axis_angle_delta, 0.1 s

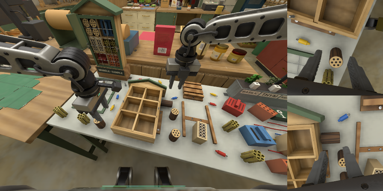R 437 -143 147, 1 0 -100, -6 -100 0, 30. L 320 163 115, 0 0 -100, -99 16 0, 50. Base. Head 0 49. Camera 118 0 443, 66 0 -75, 0 -100 0

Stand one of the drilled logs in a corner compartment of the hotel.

right position: -0.1 0.1 -0.1; rotation: 0.00 0.00 1.00 1.5; gripper: 4.8
left position: 0.0 0.0 0.0
base: 0.0 0.0 0.0
head: 0.0 -0.1
